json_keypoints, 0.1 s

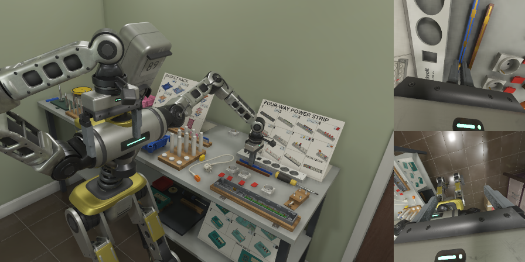R 282 -192 471, 0 0 -100, 0 -100 0, 110. L 237 612 21, 0 0 -100, 1 -100 0, 7. Base. Camera 775 -522 793, -55 70 -45, 77 64 5
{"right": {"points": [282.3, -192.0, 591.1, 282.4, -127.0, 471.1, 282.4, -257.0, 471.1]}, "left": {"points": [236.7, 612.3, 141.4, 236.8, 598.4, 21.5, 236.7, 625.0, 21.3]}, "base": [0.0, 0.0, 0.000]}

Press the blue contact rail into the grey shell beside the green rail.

{"right": {"points": [282.2, -192.1, 591.1, 282.3, -127.2, 471.1, 282.4, -257.2, 471.1]}, "left": {"points": [240.2, 607.4, 161.2, 240.5, 596.7, 41.3, 240.3, 617.2, 41.2]}, "base": [0.2, 0.0, 0.000]}
